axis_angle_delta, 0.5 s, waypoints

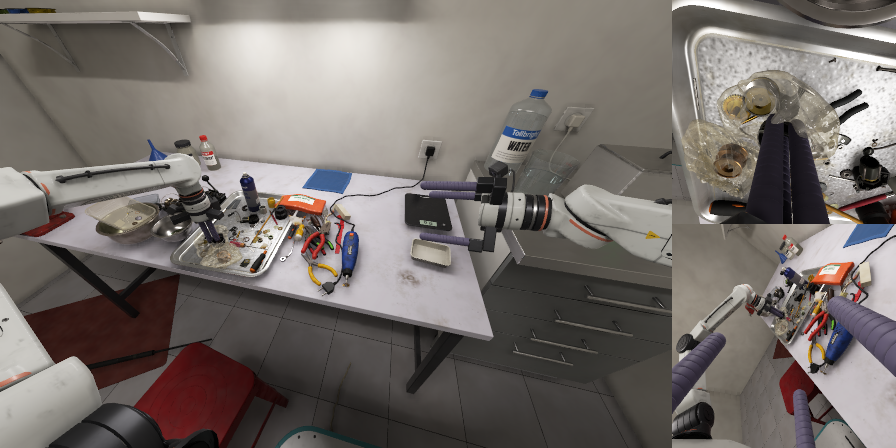R 563 -86 1027, 25 94 -25, 95 -29 -13, 116. L 575 550 781, 0 0 -100, 91 41 0, 9. Camera 137 20 1312, 74 17 -65, 23 -97 0

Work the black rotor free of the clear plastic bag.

right position: 0.0 0.0 0.0; rotation: 0.64 -0.76 0.04 0.1
left position: 0.0 0.0 0.0; gripper: 2.4
